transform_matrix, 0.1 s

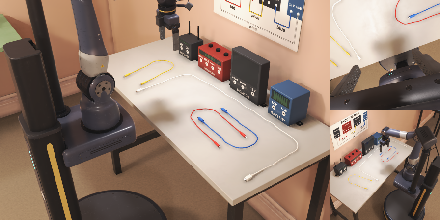R 395 34 1107, 1 0 -100, -9 -100 0, 108. Base. Camera -346 -1253 1797, 40 72 -56, 86 -51 -5
matrix: 0.996 -0.086 0.007 0.395 -0.086 -0.996 -0.004 0.034 0.007 0.003 -1.000 1.107; gripper: 0.108
base: 0.000 0.000 0.000

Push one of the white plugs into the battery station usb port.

matrix: 0.959 -0.283 0.033 0.398 -0.283 -0.959 -0.009 -0.002 0.034 -0.001 -0.999 1.091; gripper: 0.097
